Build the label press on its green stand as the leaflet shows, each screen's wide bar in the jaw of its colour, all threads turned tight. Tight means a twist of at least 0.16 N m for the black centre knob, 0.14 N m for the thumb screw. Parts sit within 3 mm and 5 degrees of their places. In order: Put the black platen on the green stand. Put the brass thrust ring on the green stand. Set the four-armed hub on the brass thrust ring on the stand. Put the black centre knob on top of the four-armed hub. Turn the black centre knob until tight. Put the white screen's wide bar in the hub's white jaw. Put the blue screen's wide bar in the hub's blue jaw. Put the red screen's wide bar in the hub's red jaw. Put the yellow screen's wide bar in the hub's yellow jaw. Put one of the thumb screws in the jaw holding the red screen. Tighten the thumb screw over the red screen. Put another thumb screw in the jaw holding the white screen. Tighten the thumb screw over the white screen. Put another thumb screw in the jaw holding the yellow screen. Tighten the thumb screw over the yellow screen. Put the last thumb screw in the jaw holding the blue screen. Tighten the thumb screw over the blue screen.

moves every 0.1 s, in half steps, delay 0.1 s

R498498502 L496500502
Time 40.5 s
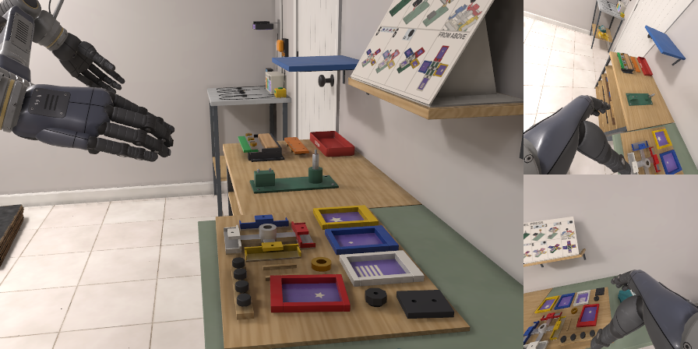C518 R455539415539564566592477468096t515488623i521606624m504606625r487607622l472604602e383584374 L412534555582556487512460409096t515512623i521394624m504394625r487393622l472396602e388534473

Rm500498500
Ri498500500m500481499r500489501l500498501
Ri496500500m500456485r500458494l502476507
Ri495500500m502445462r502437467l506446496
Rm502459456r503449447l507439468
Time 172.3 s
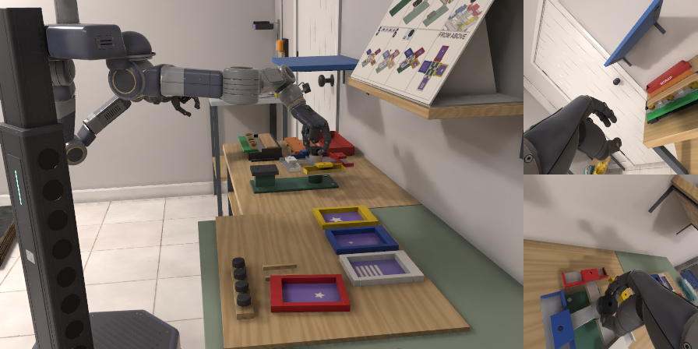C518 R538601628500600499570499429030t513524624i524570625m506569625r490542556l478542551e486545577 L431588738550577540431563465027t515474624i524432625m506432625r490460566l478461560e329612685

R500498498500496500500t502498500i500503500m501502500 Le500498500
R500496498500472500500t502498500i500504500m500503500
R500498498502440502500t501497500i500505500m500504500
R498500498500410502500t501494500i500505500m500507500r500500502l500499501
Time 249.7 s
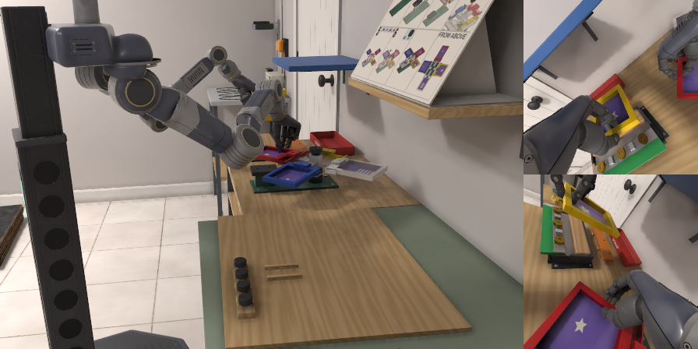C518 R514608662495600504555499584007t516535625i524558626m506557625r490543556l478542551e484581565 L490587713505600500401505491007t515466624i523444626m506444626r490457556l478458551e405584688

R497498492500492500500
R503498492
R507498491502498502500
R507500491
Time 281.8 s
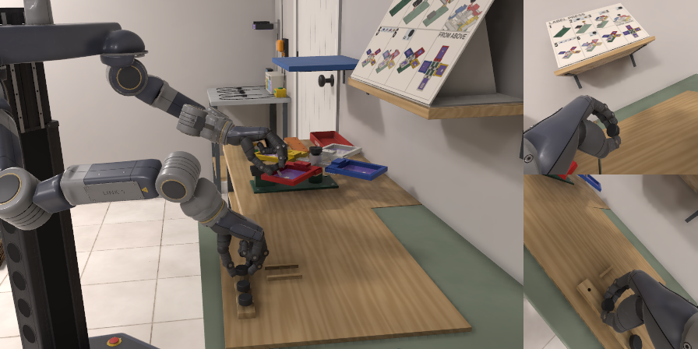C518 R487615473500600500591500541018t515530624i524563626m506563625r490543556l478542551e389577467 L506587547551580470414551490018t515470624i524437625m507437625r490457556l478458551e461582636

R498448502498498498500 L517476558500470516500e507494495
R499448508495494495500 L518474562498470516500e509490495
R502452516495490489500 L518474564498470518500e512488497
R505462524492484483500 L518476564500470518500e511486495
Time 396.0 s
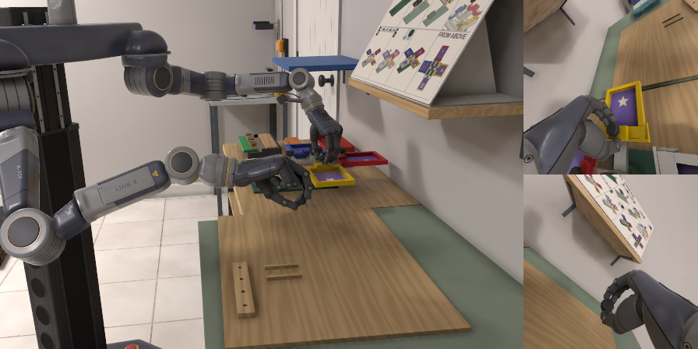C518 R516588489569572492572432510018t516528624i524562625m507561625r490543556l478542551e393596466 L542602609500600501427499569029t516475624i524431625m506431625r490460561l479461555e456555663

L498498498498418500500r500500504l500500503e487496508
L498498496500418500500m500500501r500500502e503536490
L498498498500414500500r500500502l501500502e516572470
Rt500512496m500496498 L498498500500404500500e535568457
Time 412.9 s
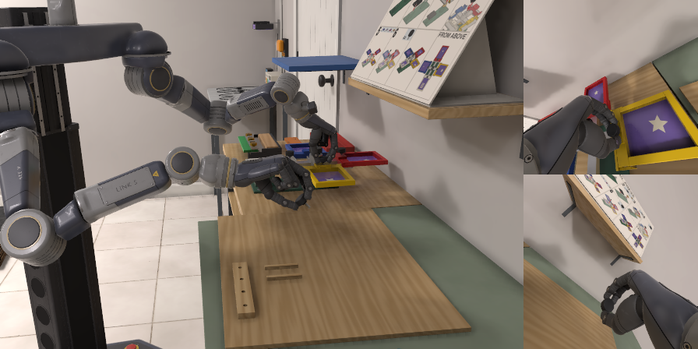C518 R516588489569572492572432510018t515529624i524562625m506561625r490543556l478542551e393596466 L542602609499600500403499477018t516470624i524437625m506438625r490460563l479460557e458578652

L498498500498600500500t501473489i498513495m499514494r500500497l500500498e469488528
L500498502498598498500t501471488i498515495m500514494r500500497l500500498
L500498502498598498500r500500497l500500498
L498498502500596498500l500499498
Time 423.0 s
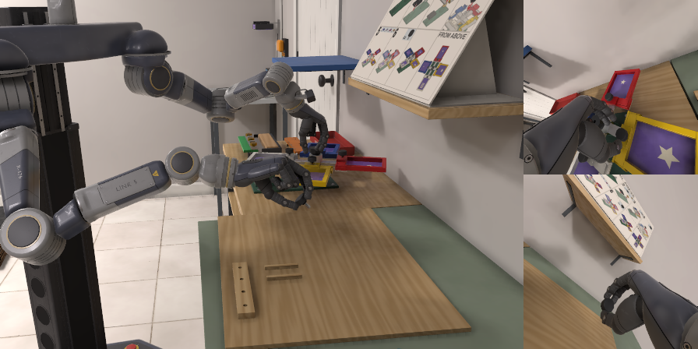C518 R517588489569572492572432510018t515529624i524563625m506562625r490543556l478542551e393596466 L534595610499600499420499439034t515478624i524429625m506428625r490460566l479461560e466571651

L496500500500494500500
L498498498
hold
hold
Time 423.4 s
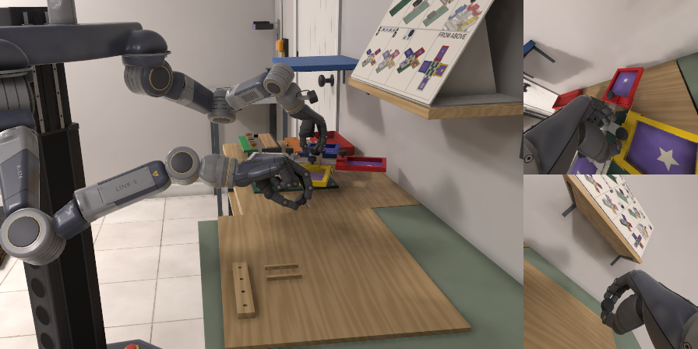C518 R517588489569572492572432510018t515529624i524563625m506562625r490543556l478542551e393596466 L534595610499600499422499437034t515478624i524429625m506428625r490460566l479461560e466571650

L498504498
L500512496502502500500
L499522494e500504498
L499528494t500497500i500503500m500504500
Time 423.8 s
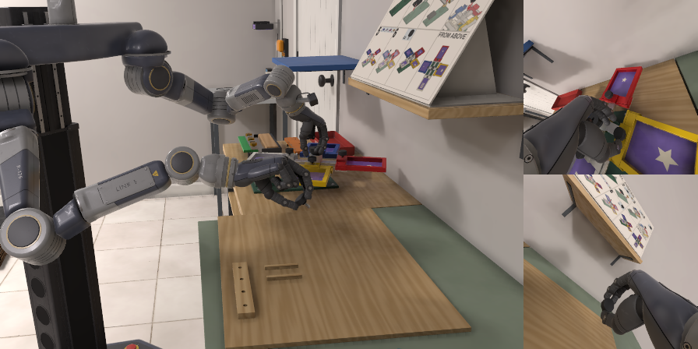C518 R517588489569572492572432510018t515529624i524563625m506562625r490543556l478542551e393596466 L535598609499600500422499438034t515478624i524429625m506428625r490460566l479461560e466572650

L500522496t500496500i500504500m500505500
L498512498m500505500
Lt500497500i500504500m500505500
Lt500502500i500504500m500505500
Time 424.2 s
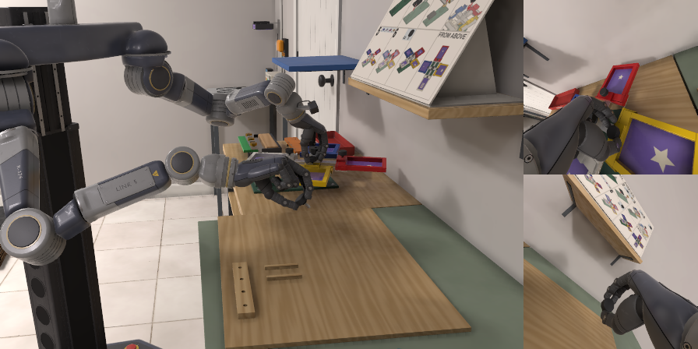C518 R517588489569572492572432510018t515529624i524563625m506562625r490543556l478542551e393596466 L535602609499600500422499438026t515474624i524433625m506434625r490460566l479461560e465573650

L498498500i500504500m500505500
Li500504500m500505500
Li500504500m500505500
Li500504500m500500499
Li500504500m500499499
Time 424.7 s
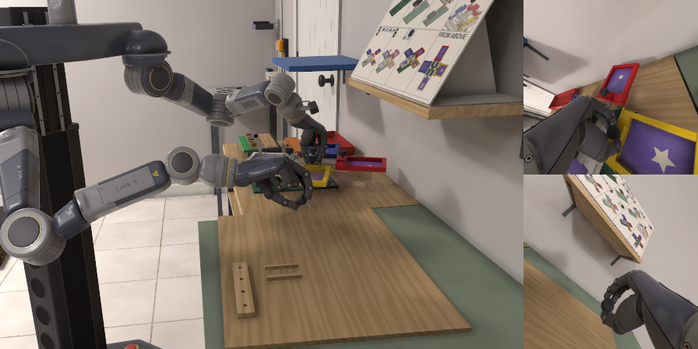C518 R517588489569572492572432510018t515529624i524563625m506562625r490543556l478542551e393596466 L535602609499600500422499438023t515477624i524439625m506440626r490460566l479461560e465573650

Li500504500
hold
Lt500495500i499501500m500502500r500500499l500500499
Lt501493499i499501499r500500497l500500497
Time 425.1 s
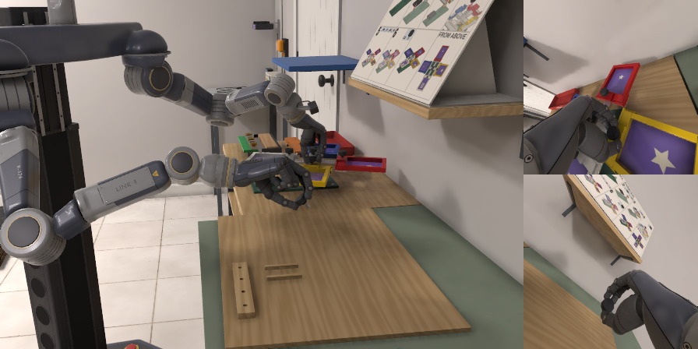C518 R517588489569572492572432510018t515529624i524563625m506562625r490543556l478542551e393596466 L535602609499600500422499438022t515477624i524442625m506438625r490460566l479461560e465573650

Lm500502499
L498498498i499503499m500503499r500500497l501500497
Lt500493499i499504499r500500497l501499498
L498496498500510498500t501488497i499507497m500506497r500500497l501499498
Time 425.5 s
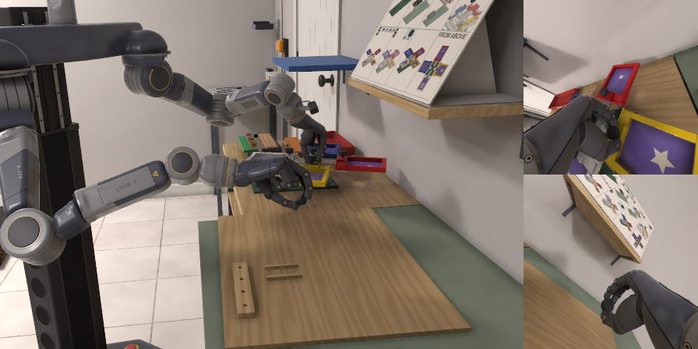C518 R517588489569572492572432510018t515529624i524563625m506562625r490543556l478542551e393596466 L535602609499600500422499438020t515475624i524441625m506439625r490460562l479460556e465573650

L496496498500526498500t502480494i498510496m500509495r500500497l500500498
L496498498500536500500r500500497l500500498
L496496498500538500500t501479494i498510496m499510496l500500498e475494523
L498496498500538500500t500478493i498512496m499510496r500499498l500499498
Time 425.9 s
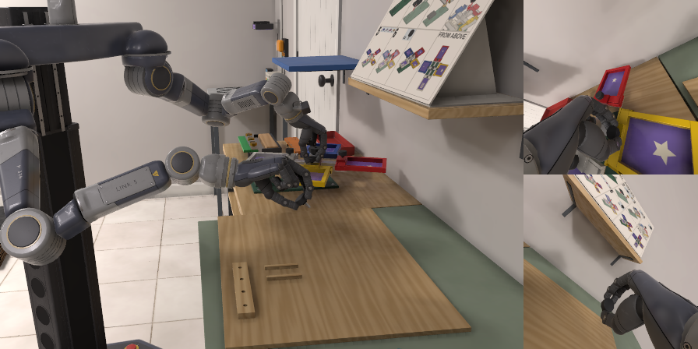C518 R516588490569572492572432510018t515529624i524563625m506562625r490543556l478542551e393596466 L535602609499600500409500458017t518473624i523442625m506441624r490460559l479460554e460573654

L498496498500538498500t499475492i498513495m500511496l500499498
L498498498500530498500t498473491i498514495m500512495r500499498
L498498498500516500500t497471489i497515494m500512494r499499499l500499499
Lt495471489r499499499l500499499
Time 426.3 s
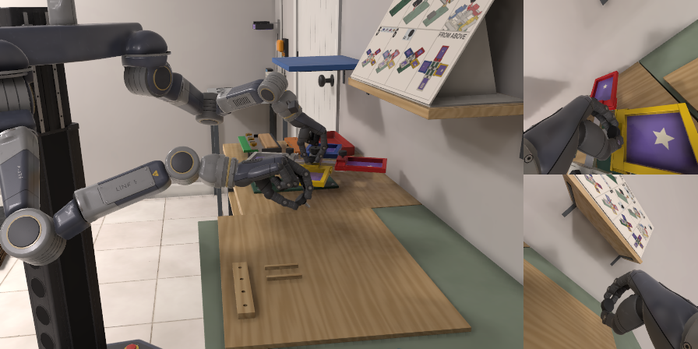C518 R516588490569572492572432510018t515529624i524563625m506562625r490543556l478542551e393596466 L534602609500600501403500477015t520473624i524443625m505442624r490459557l478459552e456573657

Lt494472489r499499499
hold
hold
L498498498500514498500t493472489r500499500
L498498498500526498500
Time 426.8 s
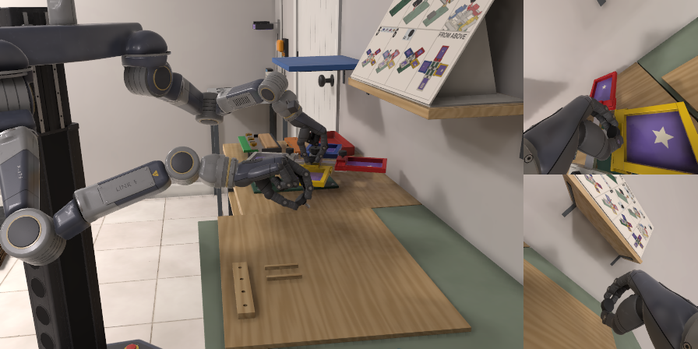C518 R517588489569572492572432510018t515529624i524563625m506562625r490543556l478542551e393596466 L535602609500600500402500481015t520472624i523442625m505442624r490458556l478458551e455573657

L498498498500520500500t491472489
hold
hold
L498498500500476500500t490473490i499512495m500511495e517494494
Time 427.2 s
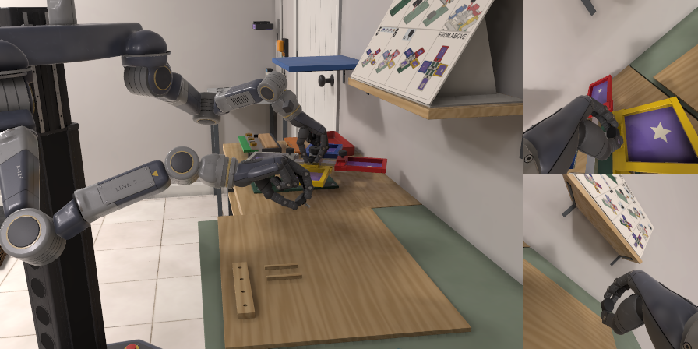C518 R516588489569572492572432510018t515529624i524563625m506562625r490543556l478542551e393596466 L535601608500600500401500489015t520472624i523444625m505442624r490457556l478458551e454573658

L498498502500450500500t489476491i499510496m500510496
L500498502500440500500t489478492i499508497m500509496
L500498504500444500500t492479492i498505498m501511495
L498498504502464500500t495480493i499503499
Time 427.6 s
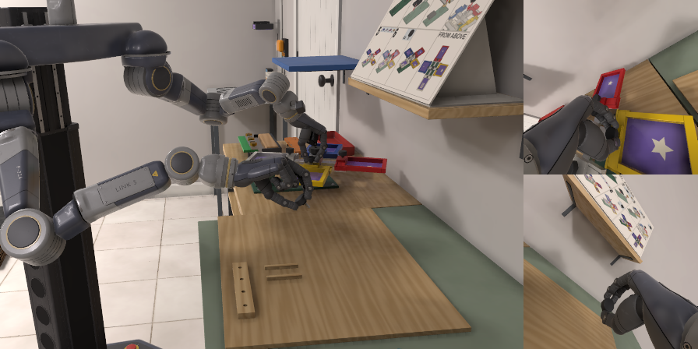C518 R517588489569572492572432510018t515529624i524563625m506562625r490543556l478542551e393596466 L535601608500600500412500452015t511473624i524446624m506439625r490457556l478458551e462574653

Lm500512495
Lt499481494i499502499
Lm499511495
Lt500481494i500501500
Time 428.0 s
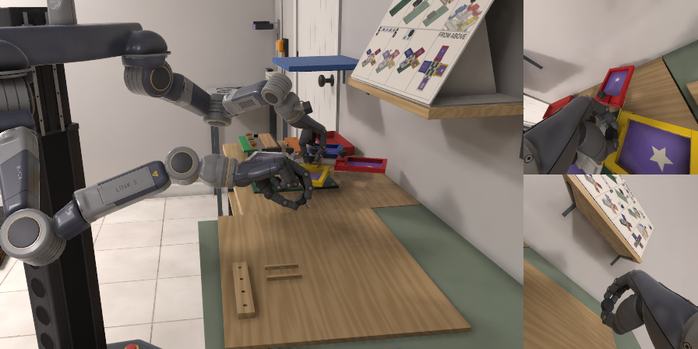C518 R516588489569572492572432510018t515529624i524563625m506562625r490543556l478542551e393596466 L535601608500600501415500447016t510474624i523446624m507439625r490457556l478458551e463574652

Lt500485496i500501500m500509497
Lt500495499m500503499
Lt500501500i500499500m500499500
Lt499502500i500498500m499498500
Lt499502500i500496500m500496500
Lt499503499i500495500m500495500
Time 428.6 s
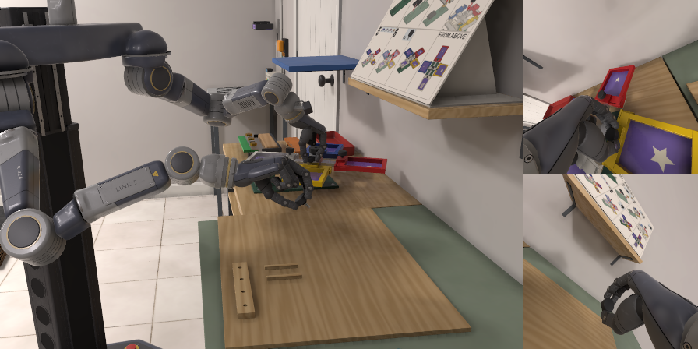C518 R517588489569572492572432510018t515529624i524563625m506562625r490543556l478542551e393596466 L535601609500600501415500447021t511477624i524445624m506438625r490457556l478458551e463574652

Rt500511497m500495498 Lt502506500i500485501m500491500r500501502l501502502
Lt504505500r500502506l500501503
Lt504500501i500490501r500501504l501502506
Lr500501503l500501503
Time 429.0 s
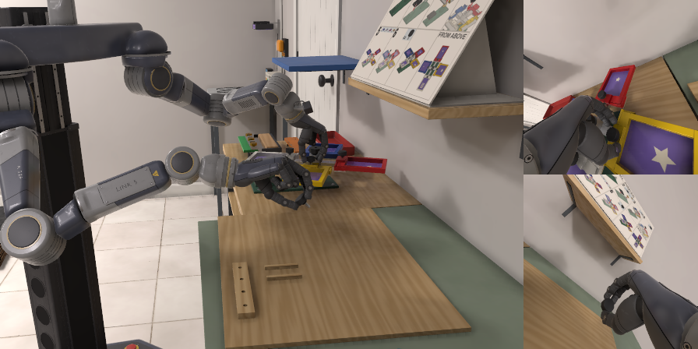C518 R517588490569572492572432510018t515529624i524563625m506562625r490543556l478542551e393596466 L535601609500600501415500447038t513482624i524431625m506429625r490459560l478459553e463573652

L496498498500502500500t501497500i500498500r500500502l501502503
L490498503500512500500t501498500r500500502l501501503e486496514
L487498506498528500500r500500502e469496524
L489498505498544500500r500500502l500500502e459498527
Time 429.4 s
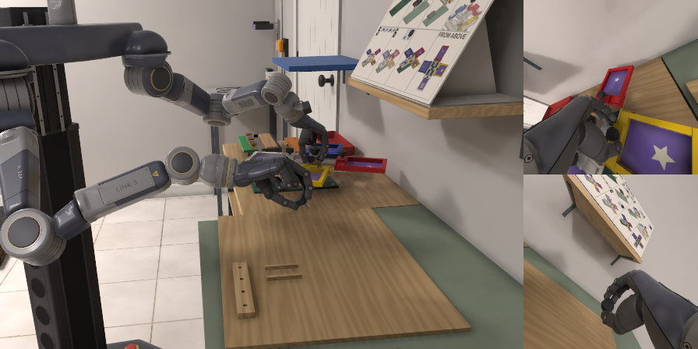C518 R517588489569572492572432510018t515529624i524563625m506562625r490543556l478542551e393596466 L534601609500600501412500453036t515479624i524428625m506428625r490459563l479461558e459573654

L494498501500550500500r500500502e461498525
L496498498500534498500r500500502
hold
L498498498
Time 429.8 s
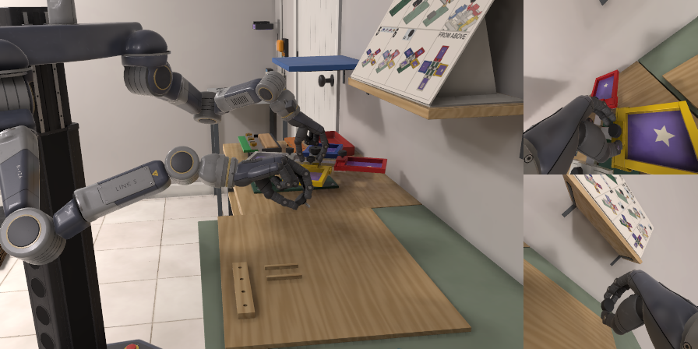C518 R516588489569572492572432510018t515529624i524563625m506562625r490543556l478542551e393596466 L533601610500600500402500479036t515479624i524428625m506428625r490459565l479461559e453573658

Lt500496500i500504500m500504500
Lt500495500m500505500
Lt500495500i500504500
Lt500495500i500504500m500505500
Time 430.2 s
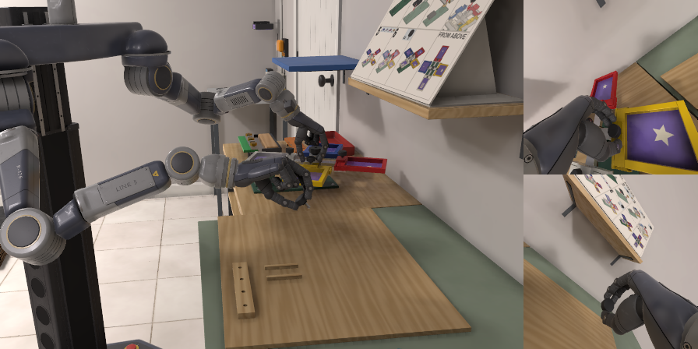C518 R517588489569572492572432510018t515529624i524563625m506562625r490543556l478542551e393596466 L533601610500600500402500479028t515475624i524431625m506432625r490459566l479461559e453573658

Lt500496500i500504500m500505500
Lt500499500i500504500m500505500
Lt500501500i500505500m500505500
Li499500500m500505500
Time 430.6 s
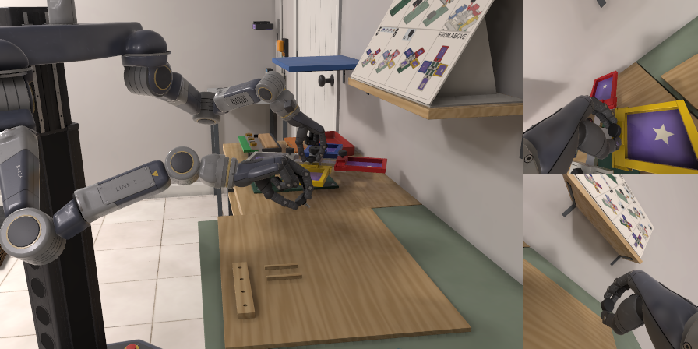C518 R516588489569572492572432510018t515529624i524563625m506562625r490543556l478542551e393596466 L533601610500600500402500479021t515473625i524435625m506437625r490459566l479461559e453573658

Lt500493498i500502499m500502499
Lt502481495i499506498m500505497r500500498l500499498
Lt502477493i499509497m499507496r500500497l501500497
Lt502480494l501499497
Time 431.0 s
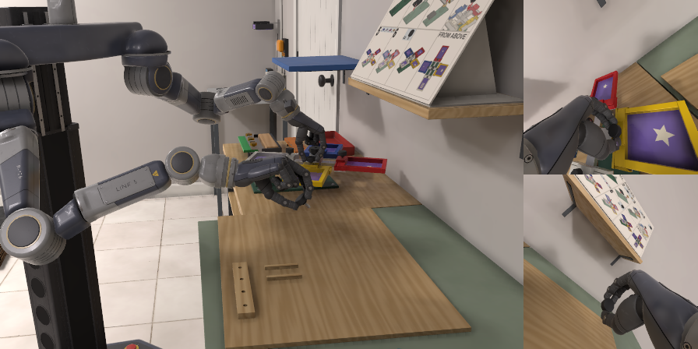C518 R517588489569572492572432510018t515529624i524563625m506562625r490543556l478542551e393596466 L533601610500600500402500479018t515471624i524436625m506439625r490459565l478461558e453573658

Li498510497m499509496r500500497l501499497
Lt502481494i498511497r500500497
Lt502480494l500500498
Lt502479493r500500497l500500498
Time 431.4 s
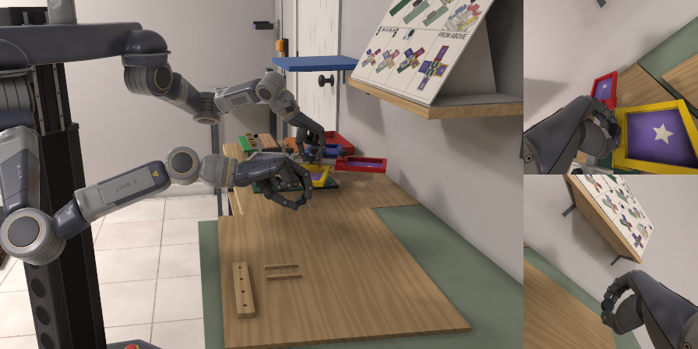C518 R517588489569572492572432510018t515529624i524563625m506562625r490543556l478542551e393596466 L533601610500600500402500479017t515470624i523436625m505440625r490459561l479460555e453573658

Ll500500498
Lt502478492i499512496r500499497l500499498
Ll500499498
Lr500499498
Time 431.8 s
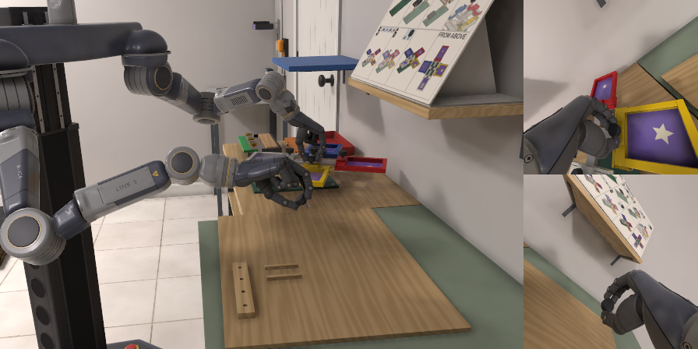C518 R517588489569572492572432510018t515529624i524563625m506562625r490543556l478542551e393596466 L533601610500600500402500479016t515470624i524436625m505440624r490459557l478459552e453573658

L498498502
hold
Lt502479493r499499499l500499499
Lt502478492i497513495m500508496
Lr500499499
L498498500500510500500t502474490i497515495m500509496
L498498500500524500500t503471488i498516494m500511495r500499500
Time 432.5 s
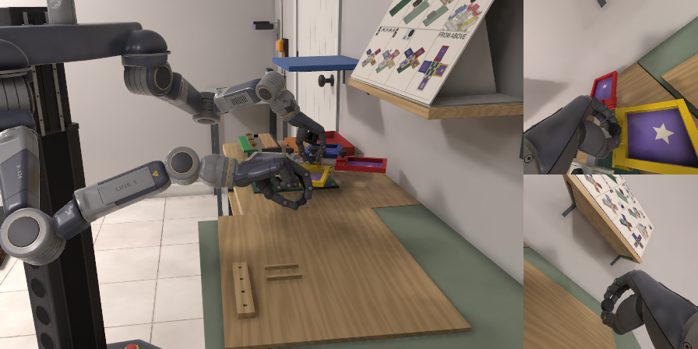C518 R517588489569572492572432510018t515529624i524563625m506562625r490543556l478542551e393596466 L533601610500600500402500482016t516470624i523436625m505441624r490457556l478458550e453573658

L498498500500534500500
L498498500500538500500t501471488i497517494
L500498500500540500500m500509496e485490512
L500498498500540500500
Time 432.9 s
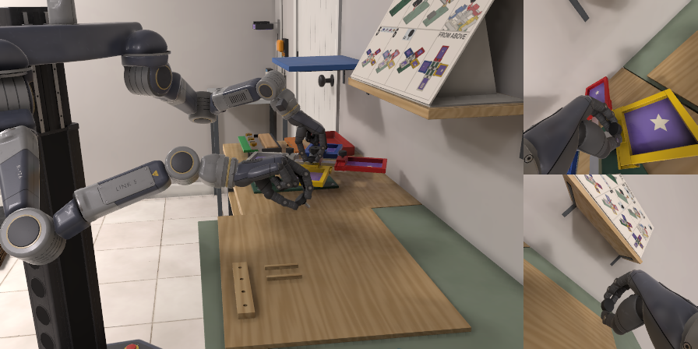C518 R516588490569572492572432510018t515529624i524563625m506562625r490543556l478542551e393596466 L533601610500600500400500509015t520469624i523436625m505443623r490457556l478458550e449572661

Rt502511498m500494498 L498498498500530498500t496471488m500507497
L498498498500516498500
Lt493472488i499519493m501505497
hold
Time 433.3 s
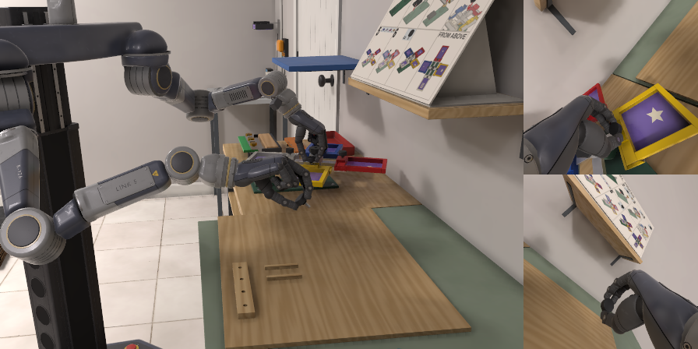C518 R516588490569572492572432510018t516529624i524563625m506561625r490543556l478542551e393596466 L533601610500600500403500522014t522469624i522435625m505444623r490457556l478458550e447572661

Lt491472488
L498498498500490500500t490474490i498516495m500504498
L498498496500472500500t489476491i498515495m500503499
L496498497500460500500t489478491m500503499
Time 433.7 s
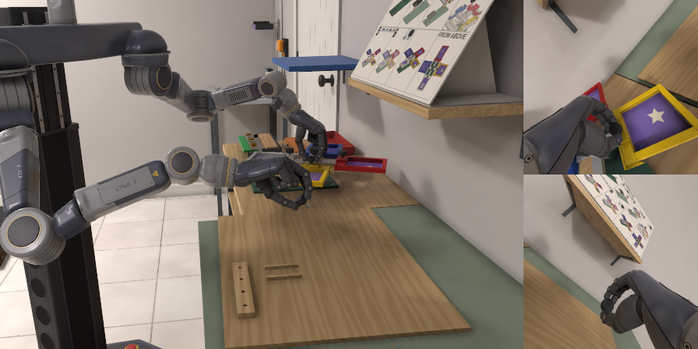C518 R516588489569572492572432510018t516529624i524563625m506561625r490543556l478542551e393596466 L533601610500600500401500513015t519469624i523435625m506442624r490457556l478458550e448572661

L496498498500454500500t490479492i499514495e525500489
L496498498500464500500t497489497i499507498m500502499
Rt500511496m500495498 L498498500500482500500t505500500i499500500m500501499
Lt510504501i499498500m500500499
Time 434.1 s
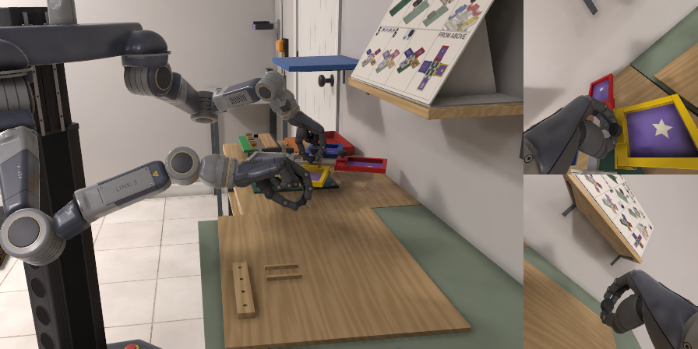C518 R517588489569572492572432510018t516529624i524563625m506561625r490543556l478542551e393596466 L533601610500600500401500488015t510468623i524436625m506441625r490457556l478458550e452573659

Lt509504500i499496500m500498499
Lt504504500i500496500m500497500
Lt500507500i500493500m500490501r500501502l500501501
Lt498505500i501495500m500490501r500503504l501502505
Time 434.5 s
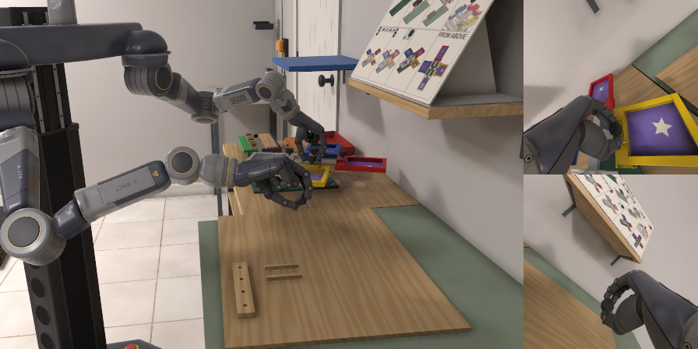C518 R517588489569572492572432510018t515529623i524563625m506561625r490543556l478542551e393596466 L533601610500600500401500488026t518474624i523430625m506436624r490457556l478458551e452573659

Lt497503501i500499500m500493501r500501505l500502504
Li500502500r500501503l501502506
Li500502500r500500502
Lt499500500r500500502l501500504
